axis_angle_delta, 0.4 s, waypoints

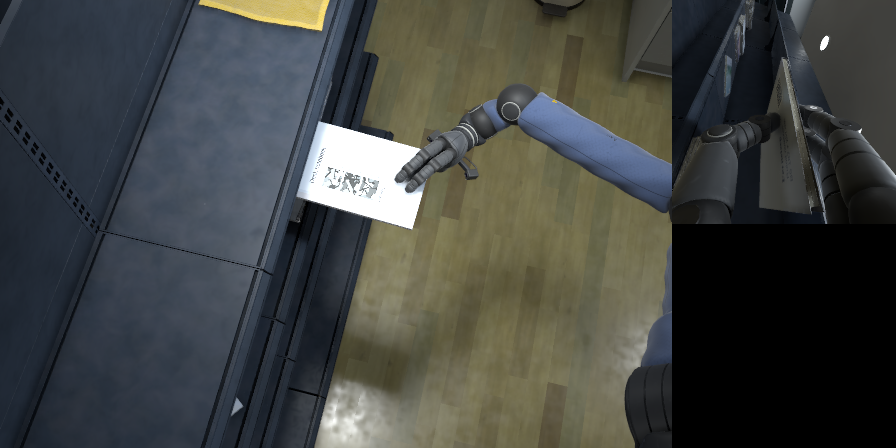R 438 -753 178, 68 69 25, -27 -8 96, 3, tips 0 -15 175, 15 12 178, -15 9 177. Camera 554 -48 1687, 2 -37 -93, -100 -2 -1

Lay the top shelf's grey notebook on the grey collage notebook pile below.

position: 13.5 -4.1 -8.2; rotation: -0.36 0.62 -0.69 5.8; gripper: 0.0; thumb: 0.0 2.0 -0.9; index: 0.0 -2.2 -1.1; middle: 0.0 -1.6 -0.7
